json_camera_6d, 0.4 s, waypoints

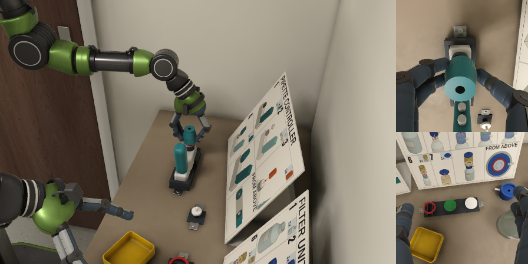R -153 197 702, 73 63 25, -25 59 -77, 126, tips 0 -75 146, 12 74 147, -12 74 147. L -23 12 1198, -1 80 61, 95 20 -25, 31, tips 0 25 144, 12 -24 146, -12 -23 146. Base. Camera 828, 1 -80 -60
{"right": {"position": [-0.153, 0.197, 0.702], "rotation": [0.635, -0.505, -0.585, -0.245, 0.586, -0.773], "gripper": 0.126, "thumb": [0.000, -0.075, 0.146], "index": [0.012, 0.074, 0.147], "middle": [-0.012, 0.074, 0.147]}, "left": {"position": [-0.023, 0.012, 1.198], "rotation": [0.318, -0.572, 0.756, 0.948, 0.197, -0.250], "gripper": 0.031, "thumb": [0.000, 0.025, 0.144], "index": [0.012, -0.024, 0.146], "middle": [-0.012, -0.023, 0.146]}, "base": [0.000, 0.000, 0.000]}

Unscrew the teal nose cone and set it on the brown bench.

{"right": {"position": [-0.153, 0.197, 0.702], "rotation": [0.634, -0.506, -0.585, -0.245, 0.585, -0.773], "gripper": 0.126, "thumb": [0.000, -0.075, 0.146], "index": [0.012, 0.074, 0.147], "middle": [-0.012, 0.074, 0.147]}, "left": {"position": [-0.025, -0.008, 1.182], "rotation": [0.447, -0.539, 0.713, 0.894, 0.277, -0.351], "gripper": 0.017, "thumb": [0.000, 0.009, 0.139], "index": [0.012, -0.010, 0.142], "middle": [-0.012, -0.010, 0.142]}, "base": [0.000, 0.000, 0.000]}
